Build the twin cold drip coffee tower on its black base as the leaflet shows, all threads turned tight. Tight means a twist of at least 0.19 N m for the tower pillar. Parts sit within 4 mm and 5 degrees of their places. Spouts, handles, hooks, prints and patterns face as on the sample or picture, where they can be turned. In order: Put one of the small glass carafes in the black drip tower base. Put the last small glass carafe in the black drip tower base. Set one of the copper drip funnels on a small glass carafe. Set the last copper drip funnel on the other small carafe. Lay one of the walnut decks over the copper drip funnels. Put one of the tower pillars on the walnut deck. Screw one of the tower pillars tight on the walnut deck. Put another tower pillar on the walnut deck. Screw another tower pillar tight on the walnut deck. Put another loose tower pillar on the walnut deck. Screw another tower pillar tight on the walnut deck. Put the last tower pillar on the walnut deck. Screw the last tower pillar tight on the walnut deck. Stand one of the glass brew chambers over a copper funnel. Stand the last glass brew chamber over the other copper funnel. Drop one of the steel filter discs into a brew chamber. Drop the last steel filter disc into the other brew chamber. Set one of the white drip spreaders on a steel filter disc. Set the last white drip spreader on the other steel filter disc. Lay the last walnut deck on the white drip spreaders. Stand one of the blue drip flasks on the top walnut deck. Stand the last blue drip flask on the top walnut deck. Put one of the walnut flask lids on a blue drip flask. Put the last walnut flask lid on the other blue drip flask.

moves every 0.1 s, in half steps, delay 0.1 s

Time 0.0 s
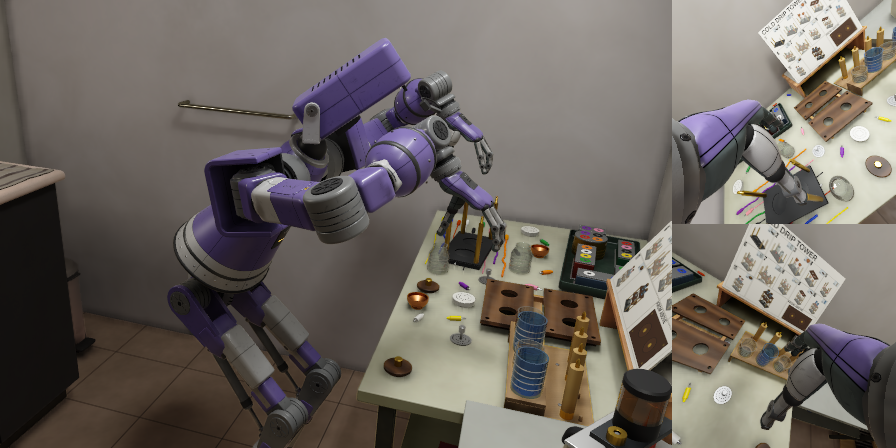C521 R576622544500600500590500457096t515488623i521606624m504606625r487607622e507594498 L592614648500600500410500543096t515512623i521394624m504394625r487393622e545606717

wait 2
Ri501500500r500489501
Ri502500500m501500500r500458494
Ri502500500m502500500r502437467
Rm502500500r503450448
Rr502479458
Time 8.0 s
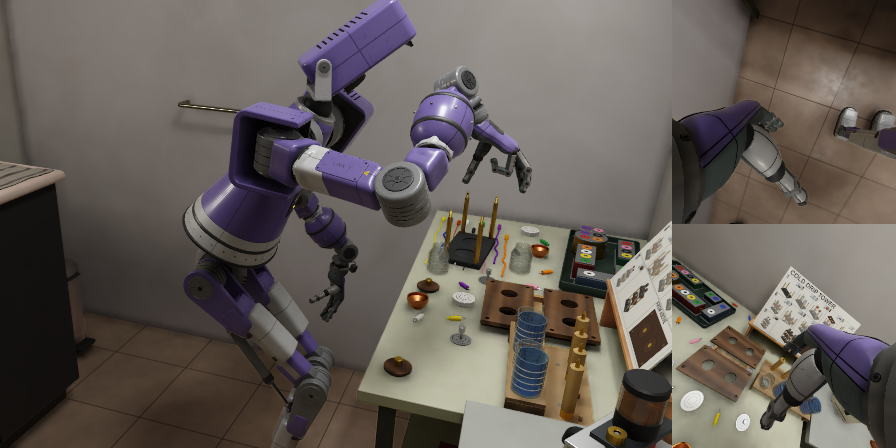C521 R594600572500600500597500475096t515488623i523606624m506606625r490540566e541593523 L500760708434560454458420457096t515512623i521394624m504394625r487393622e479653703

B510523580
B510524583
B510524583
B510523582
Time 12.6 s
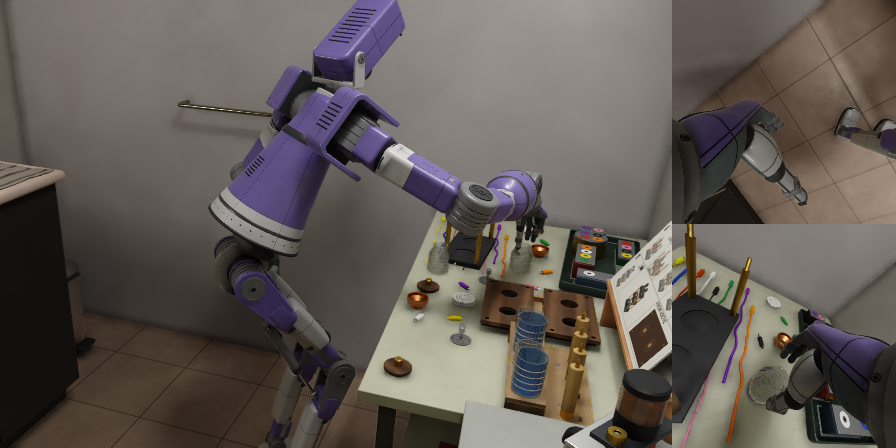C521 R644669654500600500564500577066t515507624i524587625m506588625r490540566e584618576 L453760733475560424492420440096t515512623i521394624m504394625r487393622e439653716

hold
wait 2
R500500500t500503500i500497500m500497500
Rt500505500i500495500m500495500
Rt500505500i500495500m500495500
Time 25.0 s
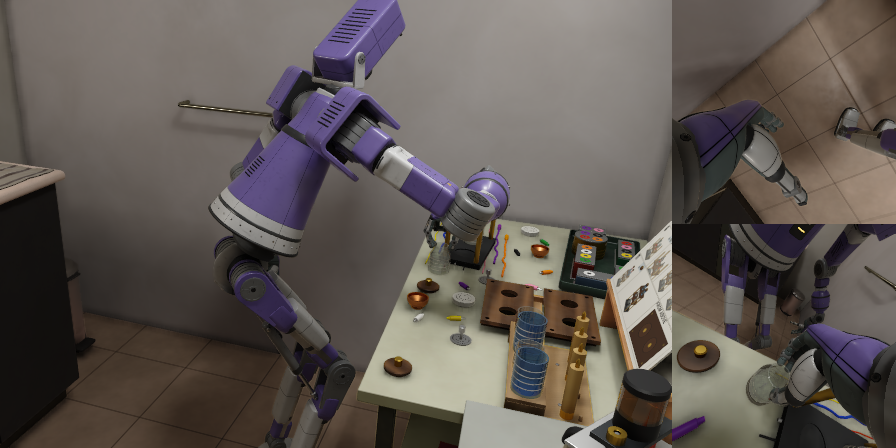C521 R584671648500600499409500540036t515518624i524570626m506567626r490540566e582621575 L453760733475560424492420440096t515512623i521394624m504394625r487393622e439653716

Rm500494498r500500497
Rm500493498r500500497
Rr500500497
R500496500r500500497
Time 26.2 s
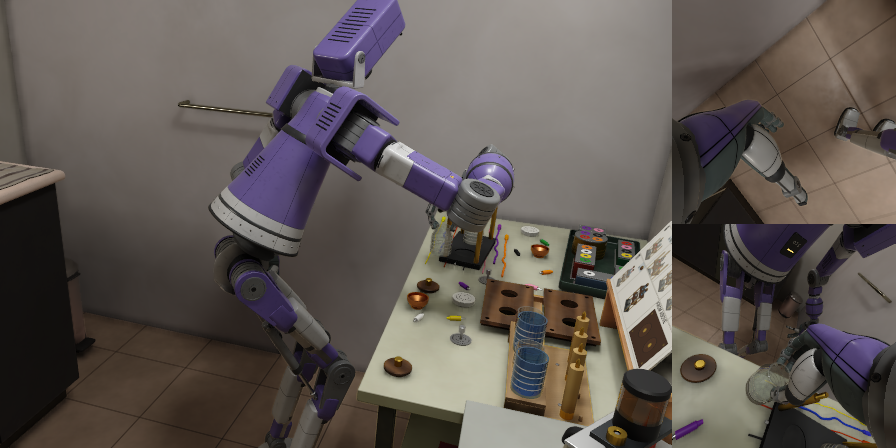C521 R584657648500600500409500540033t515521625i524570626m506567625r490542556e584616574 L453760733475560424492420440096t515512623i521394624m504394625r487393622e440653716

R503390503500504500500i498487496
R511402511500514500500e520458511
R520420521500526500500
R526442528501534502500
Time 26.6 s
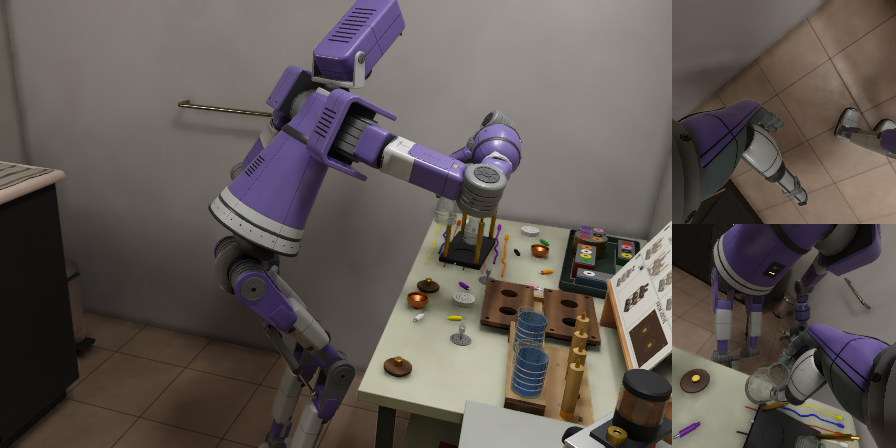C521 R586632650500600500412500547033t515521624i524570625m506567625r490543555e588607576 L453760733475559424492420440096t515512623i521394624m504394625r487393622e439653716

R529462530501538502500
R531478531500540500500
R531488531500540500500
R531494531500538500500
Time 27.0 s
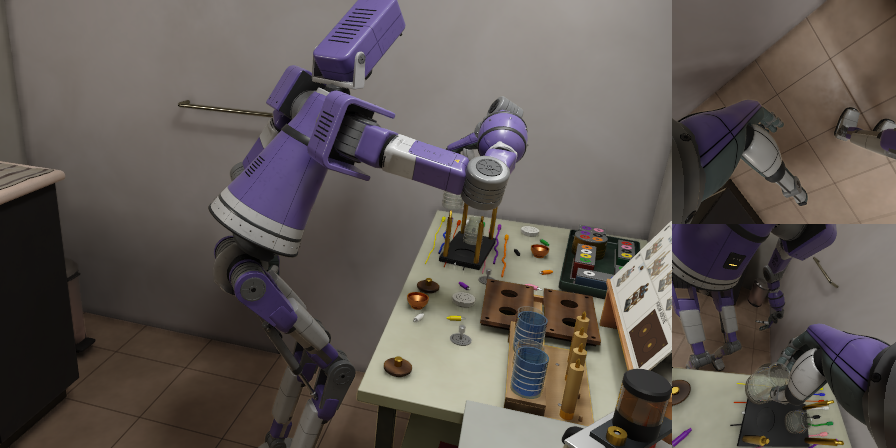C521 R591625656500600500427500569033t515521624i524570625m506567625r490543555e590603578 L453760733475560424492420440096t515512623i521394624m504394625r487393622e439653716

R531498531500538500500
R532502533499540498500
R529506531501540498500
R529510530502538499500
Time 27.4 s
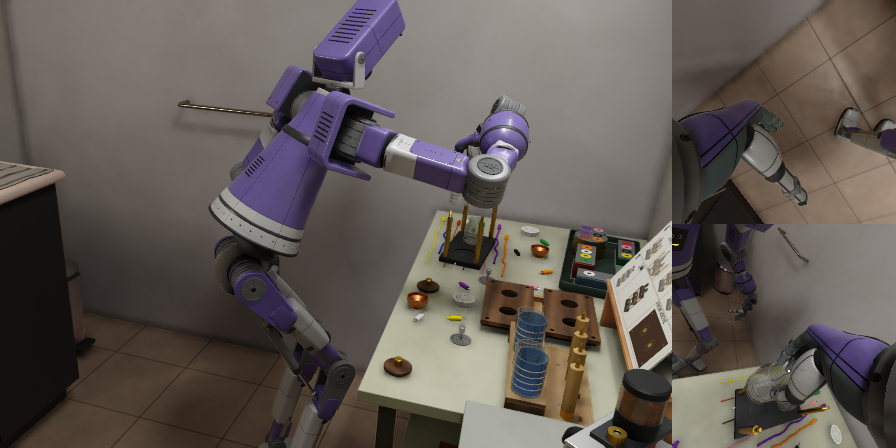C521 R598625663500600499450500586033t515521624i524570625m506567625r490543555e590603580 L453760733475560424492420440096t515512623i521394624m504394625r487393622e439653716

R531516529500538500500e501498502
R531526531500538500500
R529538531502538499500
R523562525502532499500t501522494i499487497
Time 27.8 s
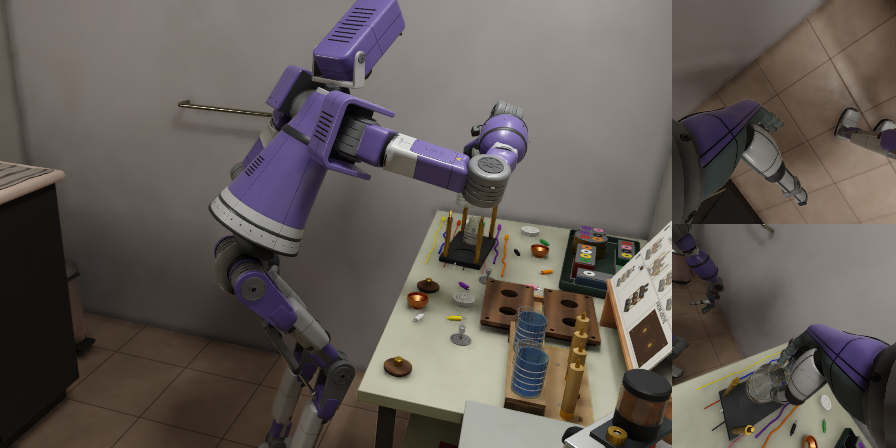C521 R604629669499600500475500597033t515521624i524570625m506567625r490543555e591603581 L453760733475560424492420440096t515512623i521394624m504394625r487393622e439652716

R520584520499526498500
R511602511499516498500
R503606505
R500596500
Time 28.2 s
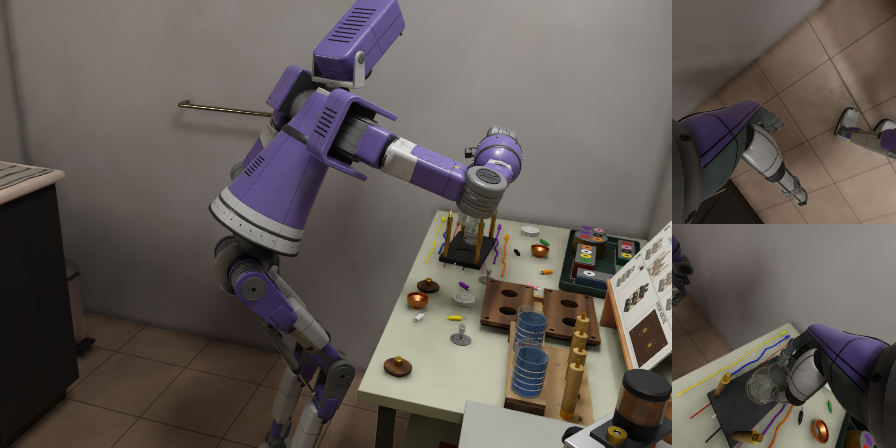C521 R608647673500600500491500600033t514521624i524570626m506567625r490543555e589610581 L453760733475560424492420440096t515512623i521394624m504394625r487393622e439653716

R500582500e489528497
R500554500e493516498
R499534498500500500500t504522495e495510497
R499514498
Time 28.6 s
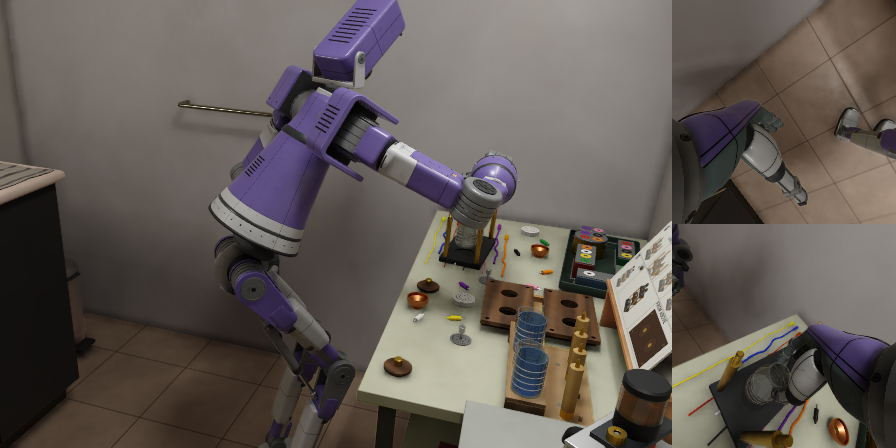C521 R608661673500600500491500600033t514521624i524570626m506567625r490543555e587616580 L453760733475560424492420440096t515512623i521394624m504394625r487393622e439653716

hold
hold
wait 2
R502502499501500498500
R503506497505500495500
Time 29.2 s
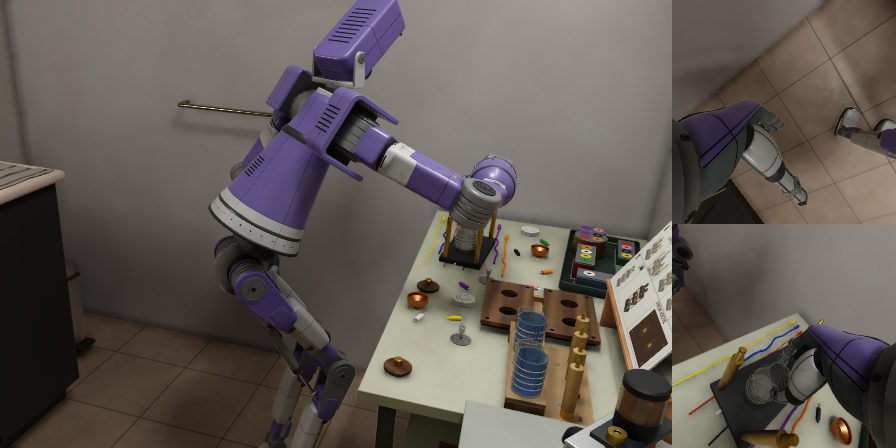C521 R608663672500600500491500600033t515521624i524570626m506567625r490543555e586617580 L453760733475560424492420440096t515512623i521394624m504394625r487393622e439653716

R503512497
R502518499
R500520500
R500516500
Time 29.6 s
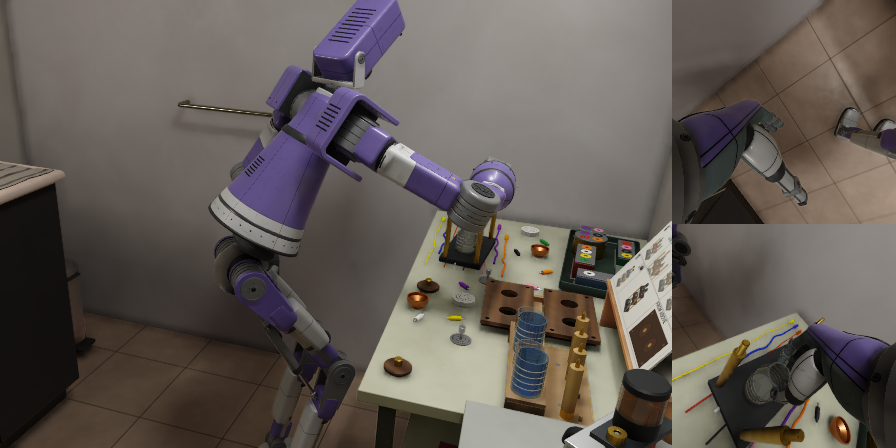C521 R608665672502600502491498600033t515521624i525570626m506567625r490543555e585618579 L453760733475560424492420440096t515512623i521394624m504394625r487393622e439653716

R500510500
R498508501
hold
hold
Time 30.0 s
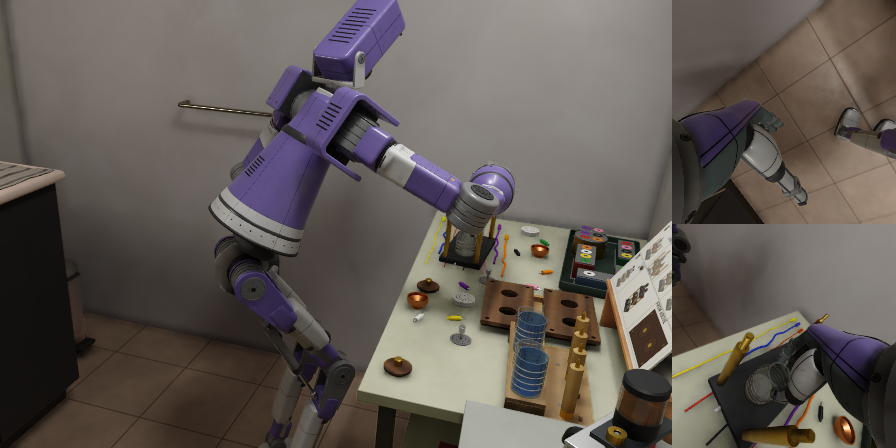C521 R609668672502600502491498600033t515521624i524570626m506567625r490543555e585619579 L453760733475560424492420440096t515512623i521394624m504394625r487393622e439653716

hold
R500502500t501511498i498493499m500496499
Rt500501500i500499500m500499500
Rt500499500i500501500m500501500
Rt500499500i500502500m500502500
Rt500498500i500502500m500502500
Rt500498500i500503500m500503500
Rt500493500i500508500m500510500r500499504
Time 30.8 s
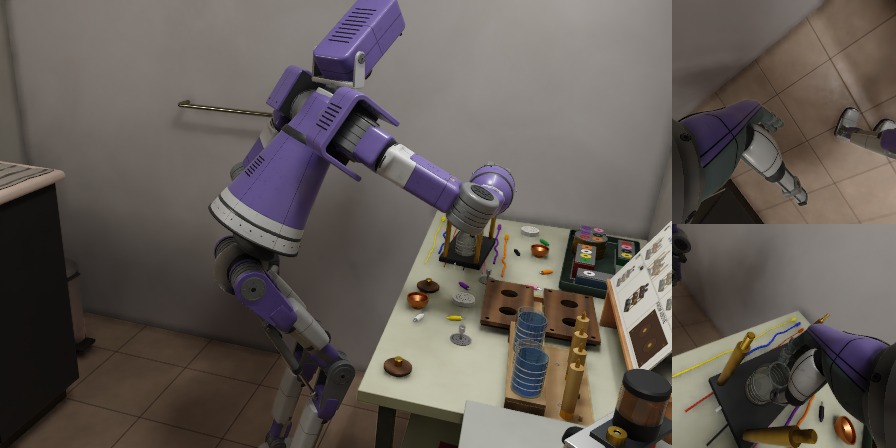C521 R608668672502600502491498600038t514518625i524573626m505569625r490543555e585619579 L453760733475560424492420440096t515512623i521394624m504394625r487393622e439653716

Rt501489500i500512500m500515500r500499505
Rt501485499i499515499m501518500r500499505
Rt500487500i499514499m501515500r500499506
Rt500492500r500499505
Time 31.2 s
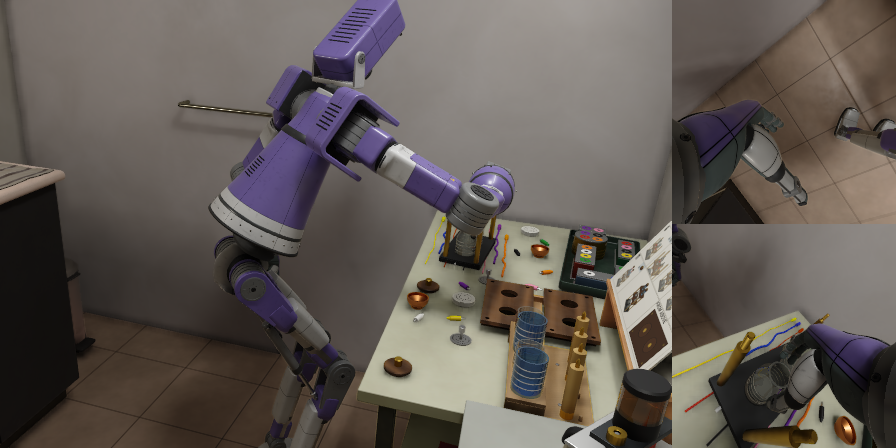C521 R608668672502600502491498600068t515505624i524588625m506587625r490541561e585619579 L453760733475560424492420440096t515512623i521394624m504394625r487393622e439653716

Ri500504500r500499504
hold
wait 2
R500498500
R500492500
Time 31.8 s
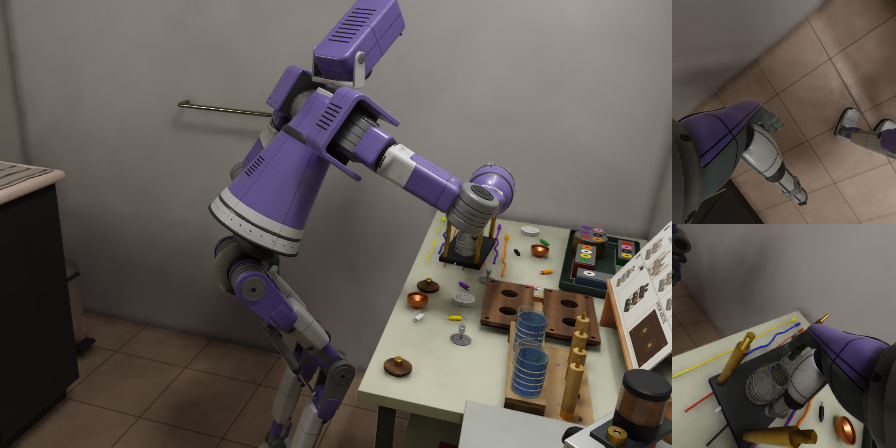C521 R608668672502600502491498600079t515499624i524594625m506593625r490540566e585619579 L453760733475560424492420440096t515512623i521394624m504394625r487393622e439653716

R500482500
R504466501500502500500
R515448502500508500500
R535452505500516500500
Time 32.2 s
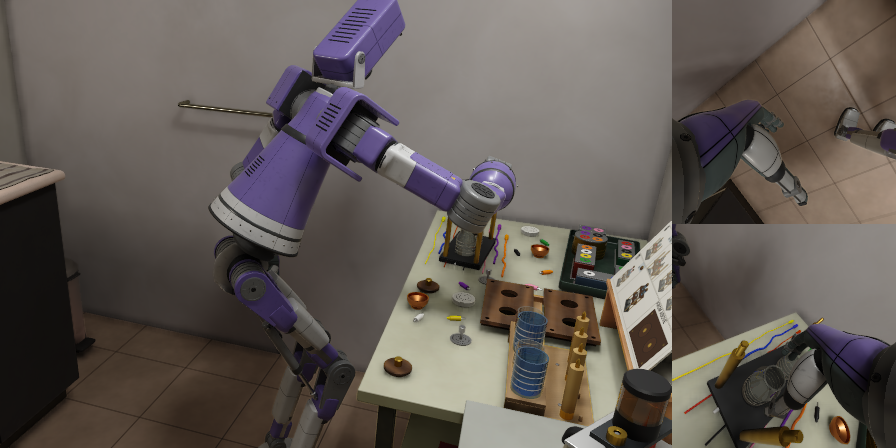C521 R609663672502600502492498600079t515499624i524594625m506593625r490540566e585618579 L453760733475560424492420440096t515512623i521394624m504394625r487393622e439653716

R556474510500528500500
R572500512499538502500
R580514512501542502500
R580520512500540500500e512498530
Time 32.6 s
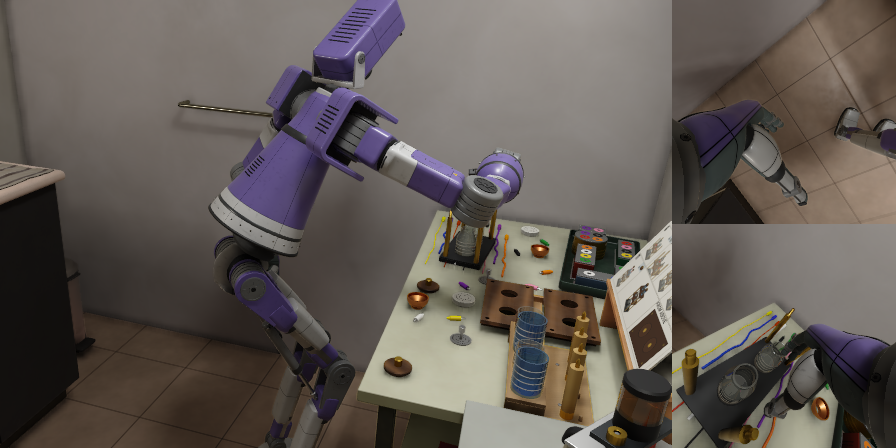C521 R621659674501600501513499599079t515499624i524594625m506593625r490540566e588616582 L453760733475560424492420440096t515512623i521394624m504394625r487393622e439653716

R578522512500540500500
R578522512500540500500
R580524514500542500500
R580522514499540498500
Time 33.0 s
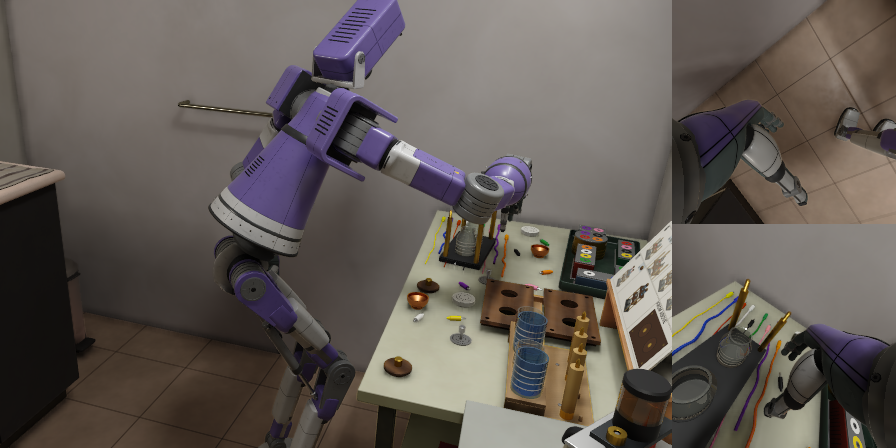C521 R637663676500600501541499591079t515499624i524594625m506593625r490540566e590616589 L453760733475560424492420440096t515512623i521394624m504394625r487393622e439653716

R580520512500540500500
R578522512500540500500
R578522512500540500500
R576524513499540498500
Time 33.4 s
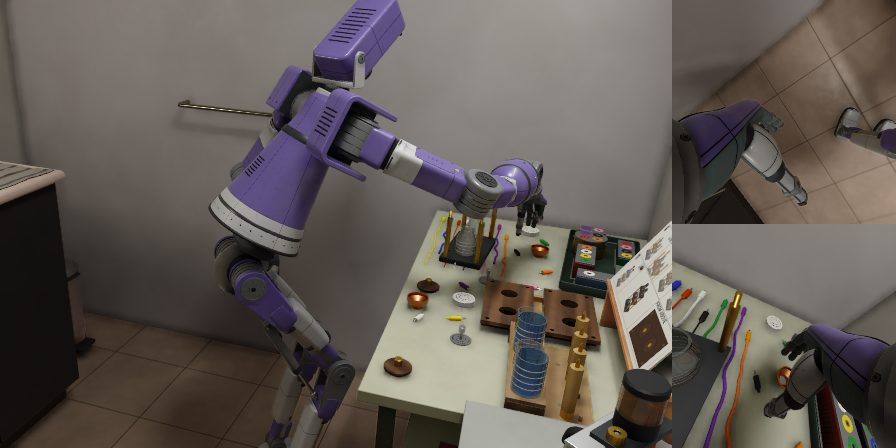C521 R653668679499600500565500576079t515500624i524594625m506593625r490540566e592617600 L453760733475560424492420440096t515512623i521394624m504394625r487393622e439653716

R572526512499536498500
R552528509499526498500
R528526505499514498500
R511520501499506498500
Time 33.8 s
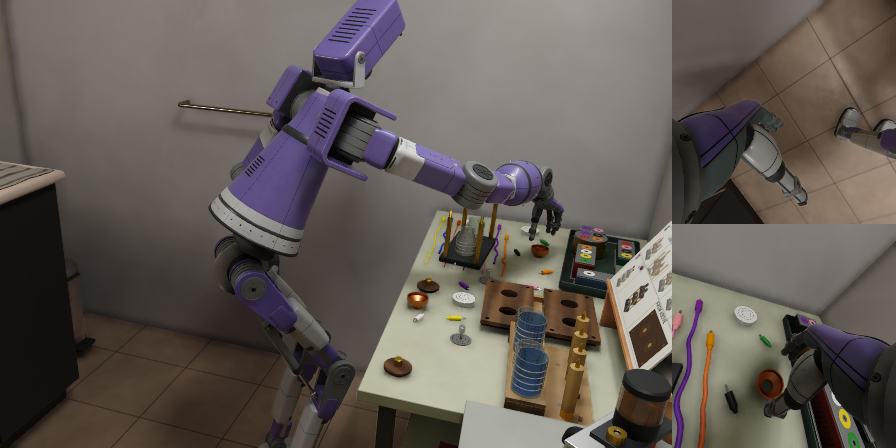C521 R666673681499600500580500560079t515500624i524594625m506593625r490540566e593617615 L453760733475560424492420440096t515512623i521394624m504394625r487393622e439653716

R502512499
hold
hold
hold
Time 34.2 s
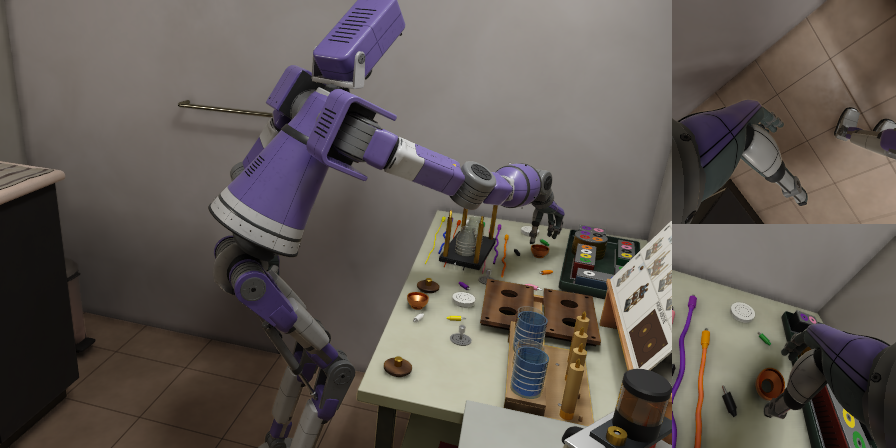C521 R667675681500600500581500559079t515500624i524594625m506593625r490540566e592617617 L453760733475560424492420440096t515512623i521394624m504394625r487393622e439653716

hold
R502512499t500505500i500494500m500495500
R501524498
R501534498t500505500i500495500m500495500
R500536500t500504500i500494500m500495500
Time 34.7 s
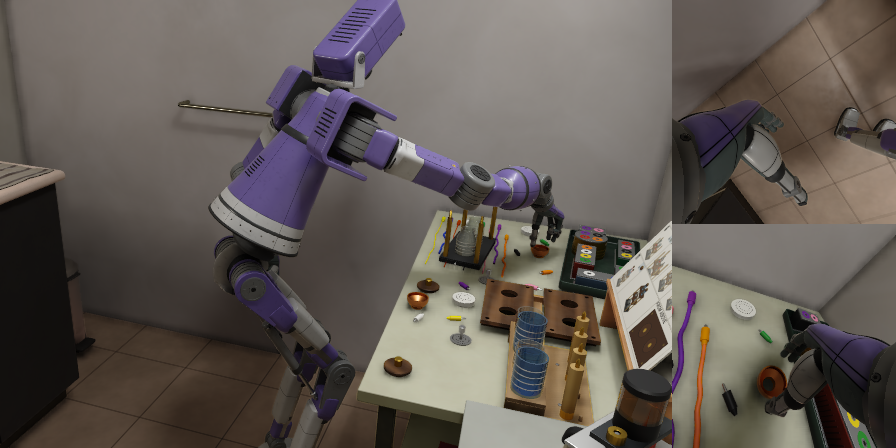C521 R667678681500600500581500559070t515504624i524589625m506589625r490540566e592618618 L453760733475560424492420440096t515512623i521394624m504394625r487393622e439653716

R500530500t500504500m500495500
R500520500t500504500i500495500m500495500
R500510500t500504500i500495500m500495500
Rt500504500i500495500m500495500
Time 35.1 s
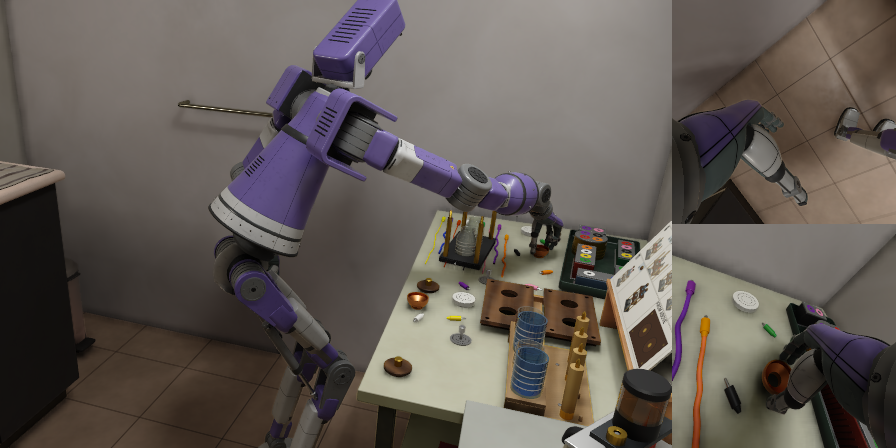C521 R667684681500600500581500559060t515508624i524583625m506583625r490540566e591620621 L453760733475560424492420440096t515512623i521394624m504394625r487393622e439653716

Rt500504500i500495500m500495500
Rt500504500i500495500m500495500
Rt500504500i500495500m500495500
Rt500499500i500501500m500495500
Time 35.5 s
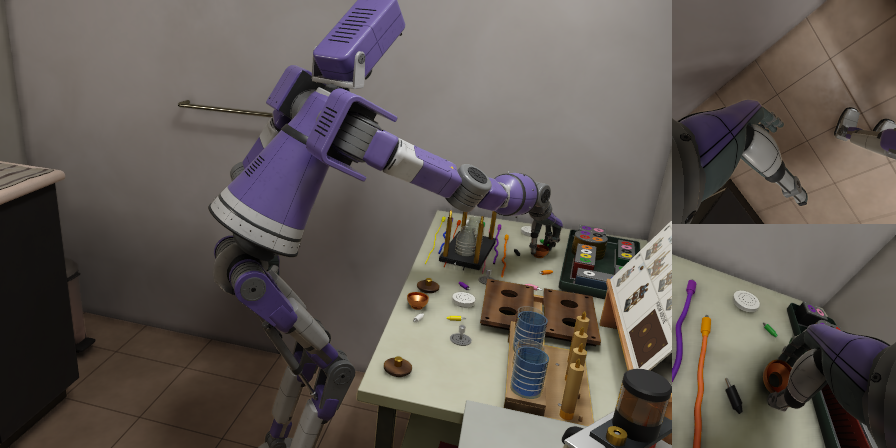C521 R667684681500600500581500559050t515512624i524577625m506577625r490540566e590620621 L453760733475560424492420440096t515512623i521394624m504394625r487393622e439653716

Rt500501500i500499500m500499500
Rt500509499i500496499m500498499r500500499
Rt501517498i499493499m500495498r500500497
Rt501519498i499492499m500492498
Rr500500497
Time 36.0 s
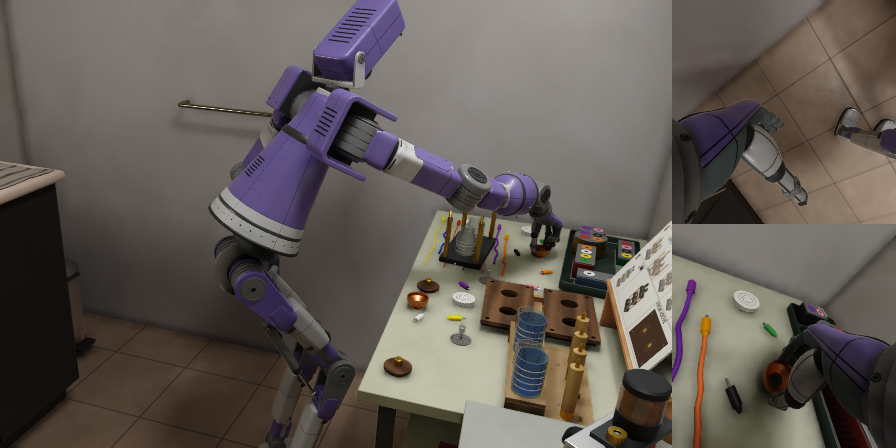C521 R667684681500600500581500559048t515513624i524576625m506575625r490540564e590620621 L453760733475560424492420440096t515512623i521394624m504394625r487393622e439653716

R500500500t501518498i499489499m500491498r500500497
hold
R500496500r500501497
R500490500
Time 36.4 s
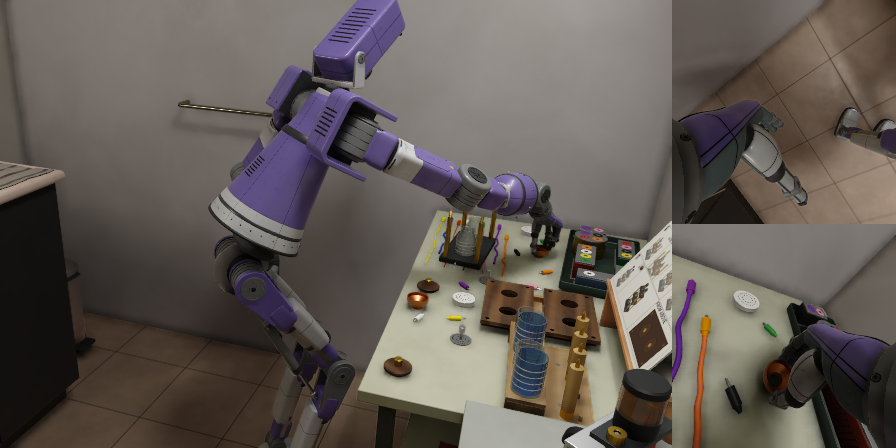C521 R667684681500600500581500559047t515514625i524576626m506575625r490540561e590620621 L453760733475560424492420440096t515512623i521394624m504394625r487393622e439653716

R500484500
R498476501t502519497r500501497
R494458500e511484472
R483440498500496500500e513478457
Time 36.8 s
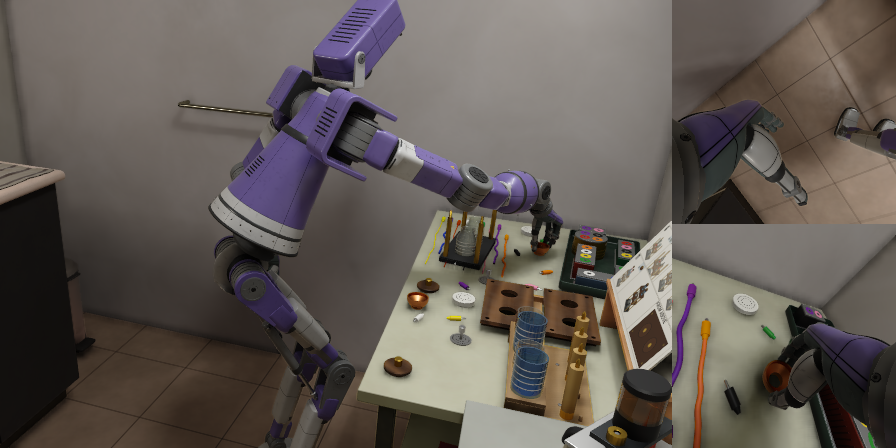C521 R667681681500600500581500559047t515514625i524576626m506575625r490542558e591620619 L453760733475560424492420440096t515512623i521394624m504394625r487393622e439653716

R458432497500492500500
R435430497500488500500
R414444496501486502500
R402454497501484502500
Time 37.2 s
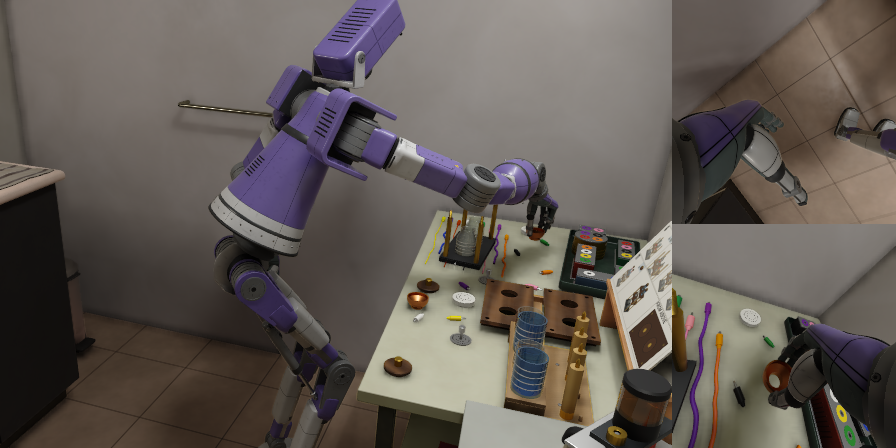C521 R659668680501600500578499563047t515514625i524576626m506575625r490542556e593616607 L453760733475560424492420440096t515512623i521394624m504394625r487393622e440653716

R398464498499482502500
R395462501499480502500
R403456516501478502500e500486469
R409452533501476502500
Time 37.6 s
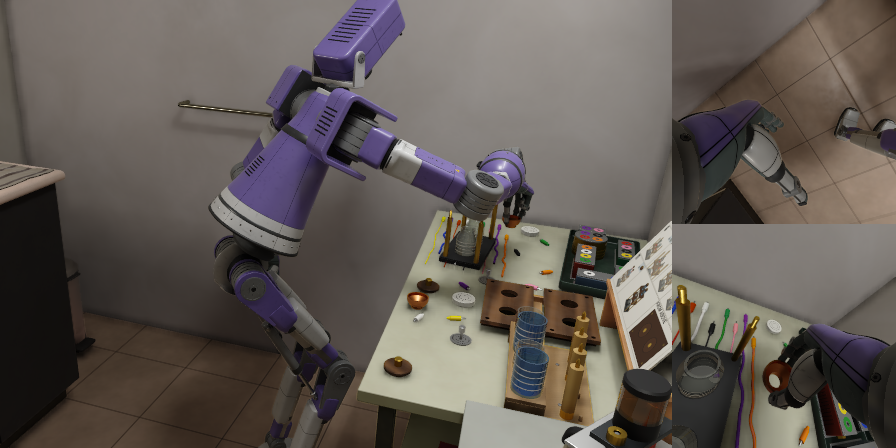C521 R641660680501600500571500570047t515514625i524576626m506575625r490542556e591616594 L453760733475560424492420440096t515512623i521394624m504394625r487393622e440653716

R421452552501472502500
R434462563501470502500
R456496553501476502500
R474534534499486502500
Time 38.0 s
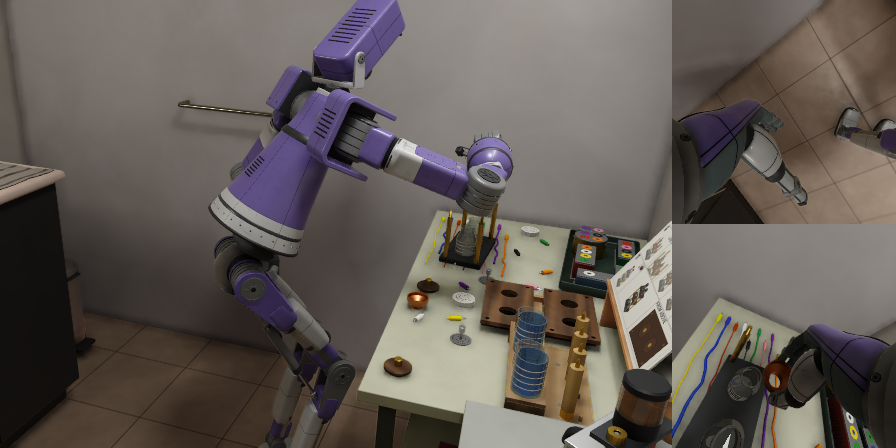C521 R622650689501600501555499583047t515514625i524576626m506575625r490542556e593614596 L453760733475560424492420440096t515512623i521394624m504394625r487393622e439653716

R488544516t503519497i499490498r500501500
R495530505500498500500
R500514500
hold
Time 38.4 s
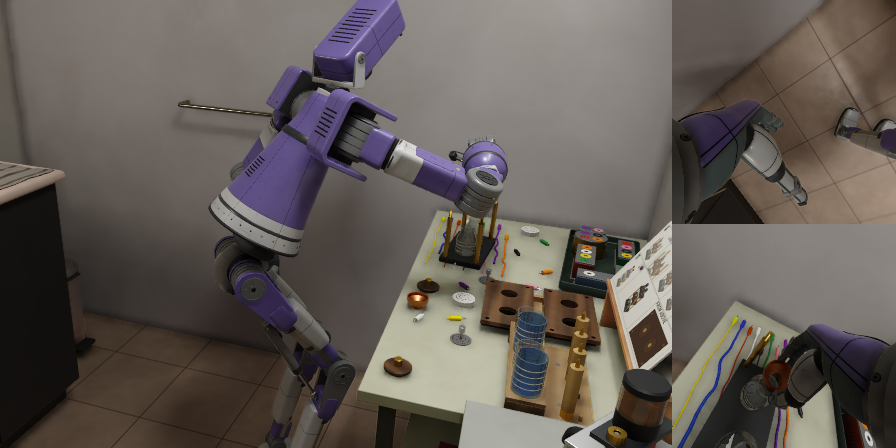C521 R618656694500600500550500587047t515514625i524576626m506574625r490543556e592617600 L453760733475560424492420440096t515512623i521394624m504394625r487393622e439653716

hold
hold
hold
R499500498502500501500
R501504496503500503500
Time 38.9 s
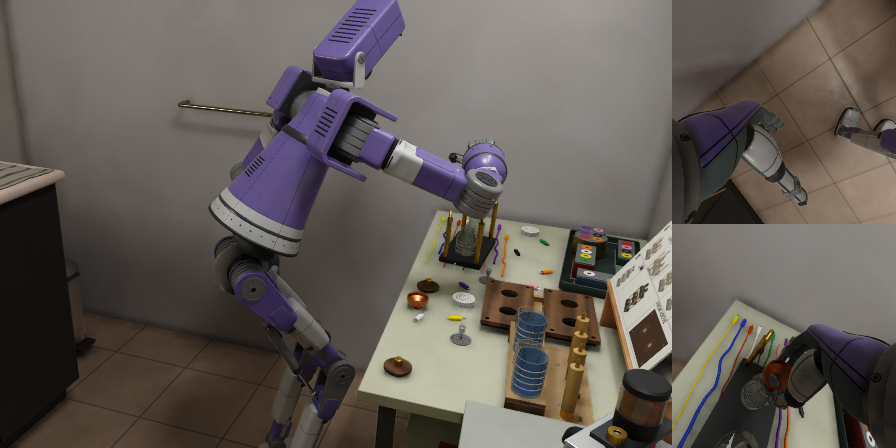C521 R618657694500600500550500587047t516514625i524576626m506574625r490543556e592617600 L453760733475560424492420440096t515512623i521394624m504394625r487393622e439653716

R501510496503500503500
R499516498
R500520500
R500520500
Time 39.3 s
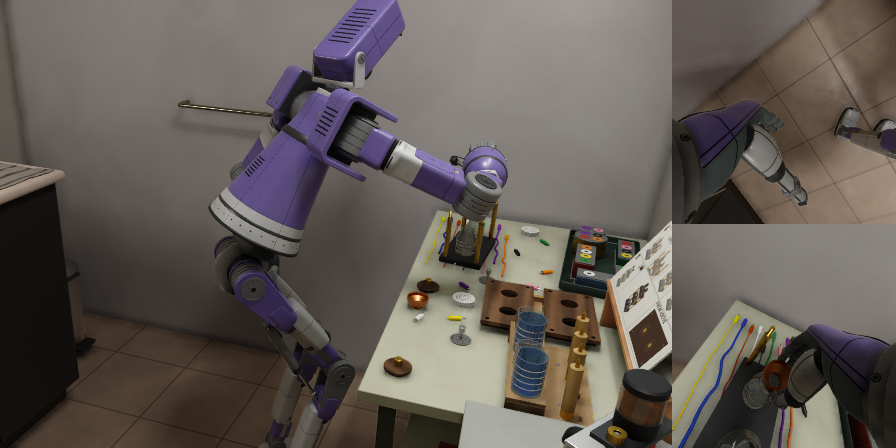C521 R618659693498600502550500587047t516514625i524576626m506574625r490543556e591618598 L453760733475560424492420440096t515512623i521394624m504394625r487393622e439653716

R500518500
R498514501
hold
hold
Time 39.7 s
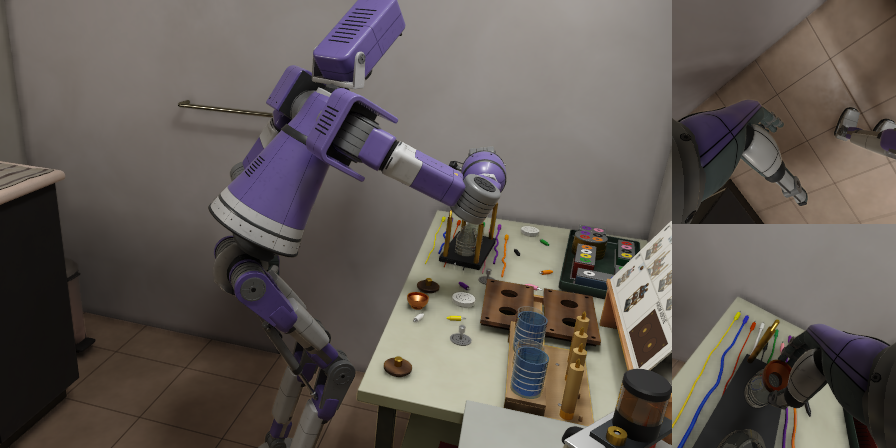C521 R618663693498600502550500587047t516514625i524576626m506574625r490543556e591620598 L453760733475560424492420440096t515512623i521394624m504394625r487393622e439653716

R500500500
hold
Rt501514498i499492499m500494499
Rt500505500i500497500m500498500
Rt500499500i500501500m500501500
Rt500499500i500501500m500501500
Rt500499500i500502500m500502500
Rt500498500i500502500m500502500
Rt500495500i500506500m500507500r500499501
Rt500491500i500511500m500512500r500499505
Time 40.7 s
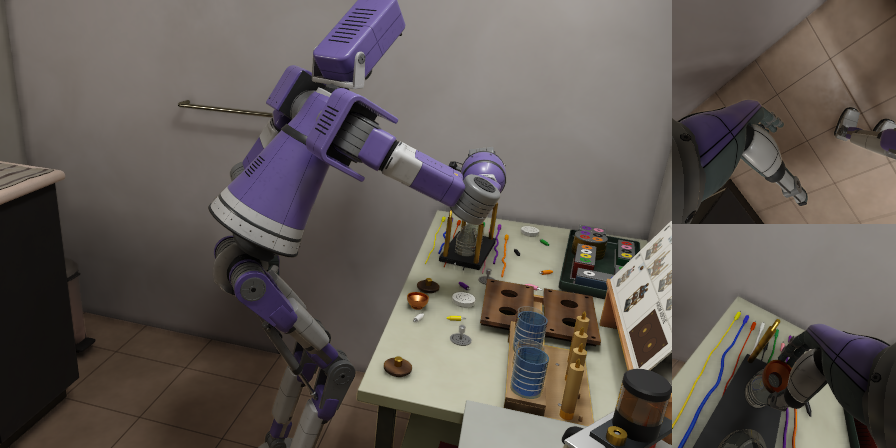C521 R618663693498600502550500587052t515511625i524578626m506577626r490543556e590620598 L453760733475560424492420440096t515512623i521394624m504394625r487393622e439653716

Rt500489500i499514500m500515500r500499505
Rt500493500r500499505
Rr500499505
Rr500499504
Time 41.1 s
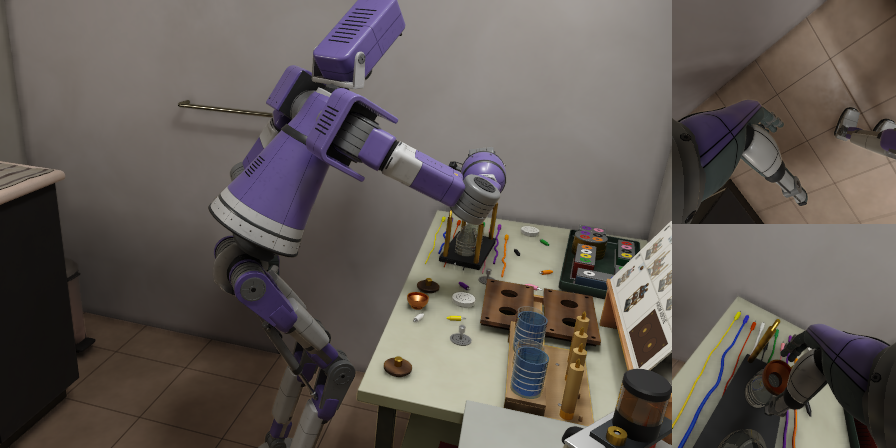C521 R618663693498600502550500587075t515501625i524591626m507591626r490542561e590620598 L453760733475560424492420440096t515512623i521394624m504394625r487393622e439653716

Rr500499503
R500498500
R500496500
R500488500
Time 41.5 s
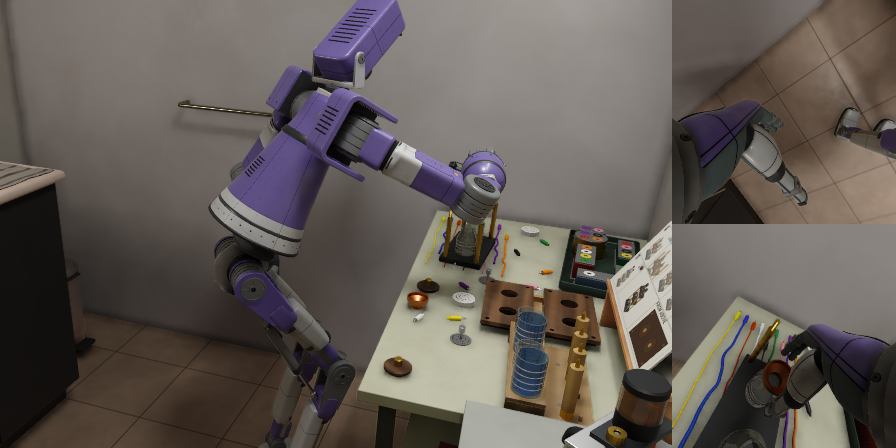C521 R618663693498600502550500587080t515499625i523594626m507594626r490540566e591620598 L453760733475560424492420440096t515512623i521394624m504394625r487393622e439653716

R500476500
R499454498500498500500e510474497
R496434493e512464492
R486422473500492500500
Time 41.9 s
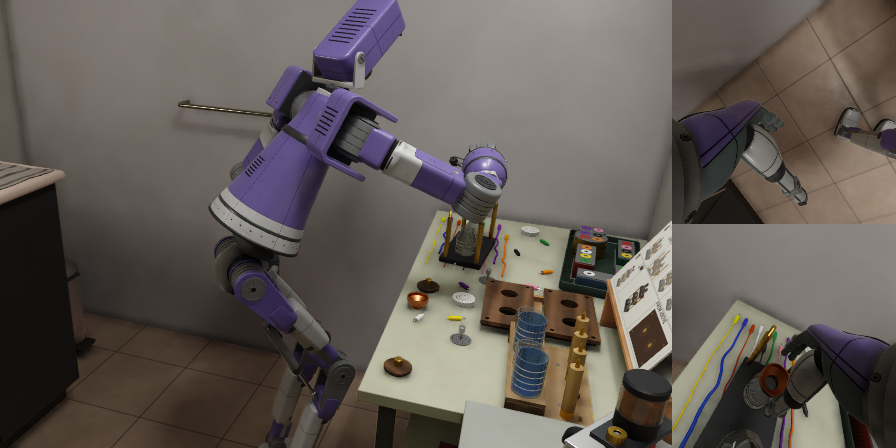C521 R618657693498600502549499587080t515499625i523594626m507594626r490540566e592618598 L453760733475560424492420440096t515512623i521394624m504394625r487393622e439653716

R474422451500486500500
R459440426500478500500
R448468408500472500500
R444492399498470501500
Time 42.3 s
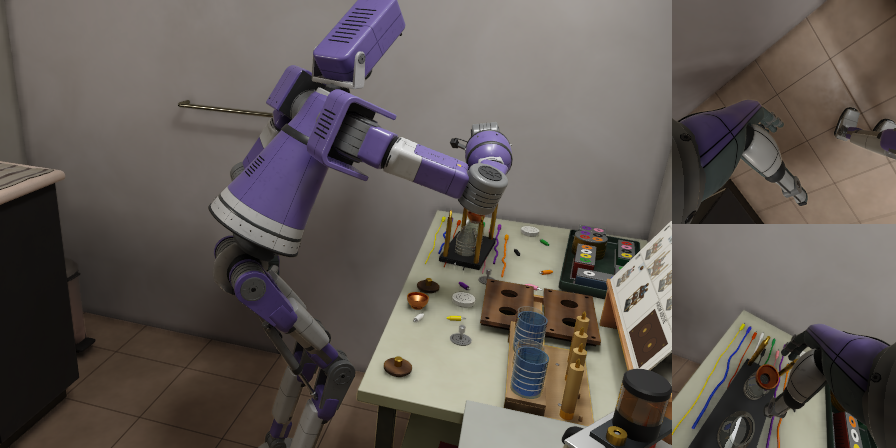C521 R613642684499600502541499591080t515499625i523594626m507594626r490540566e592611589 L453760733475559424492420440096t515512623i521394624m504394625r487393622e439653716

R443502397498468501500
R444506399498468501500
R443506395500468500500
R441506396501470502500
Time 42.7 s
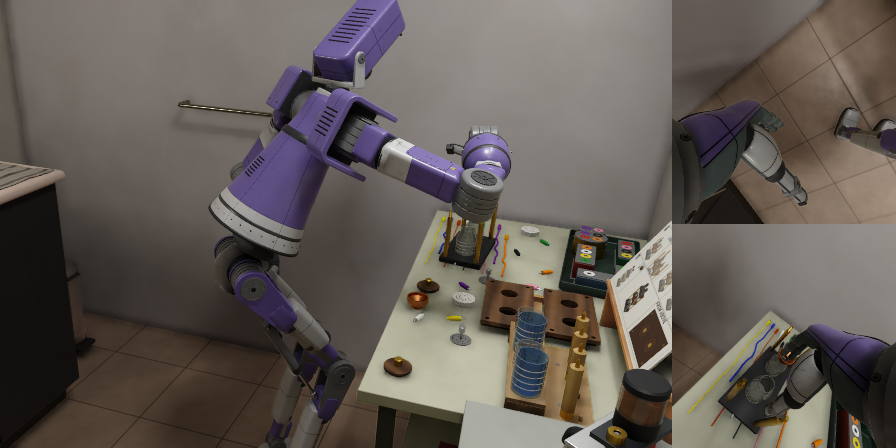C521 R602642664499600501520499598080t515499625i523594626m507594626r490540566e583608568 L453760733475559424492420440096t515512623i521394624m504394625r487393622e439653716

R443506397499470502500
R444506399498470501500
R443506397500468500500
R443506395500468500500
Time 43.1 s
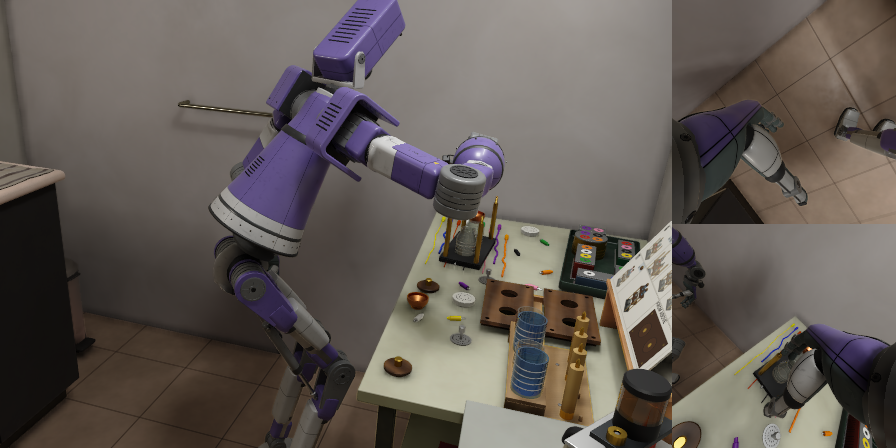C521 R590643642499600501499499600080t515499625i523594626m507594626r490540566e568599549 L453760733475559424492420440096t515512623i521394624m504394625r487393622e439653716

R443506397498470501500
R443506397498470501500e406424459
R443506397500468500500
R443508397500468500500
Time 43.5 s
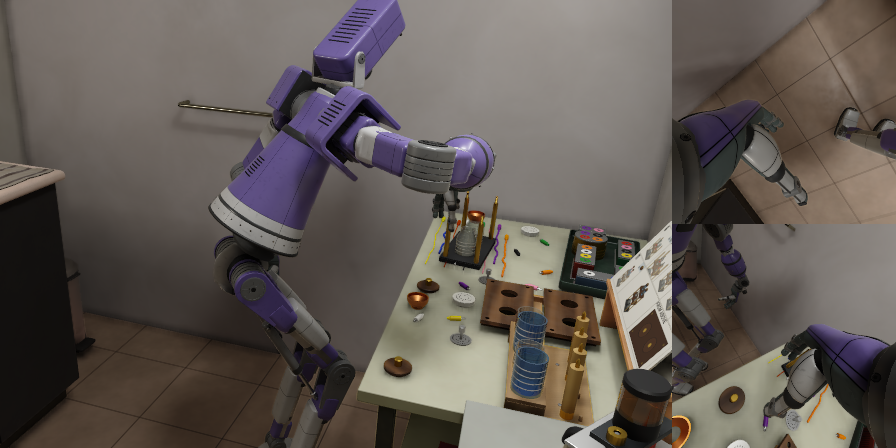C521 R578644621500600500477500597080t515499625i523594626m507594626r490540566e549583537 L453760733475560424492420440096t515512623i521394624m504394625r487393622e439653716

R444516399499470502500
R448536406498472501500
R458562420498476501500
R473586445498484501500
